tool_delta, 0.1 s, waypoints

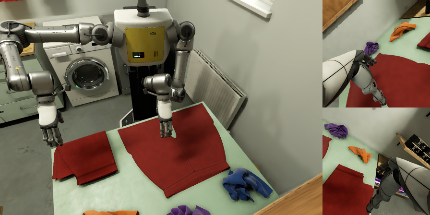R -417 681 437, 0 100 0, 19 0 -98, 104, tips 9 -10 133, 25 112 135, 7 113 135, -11 113 131. L 37 755 537, 0 100 0, -19 0 98, 104, tips 9 10 133, 25 -112 135, 6 -113 135, -11 -113 131. Base. Camera 1748, 3 75 66, 100 -5 0

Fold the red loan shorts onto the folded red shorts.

R499499500500500500500 L501501499500500500500 B525535473
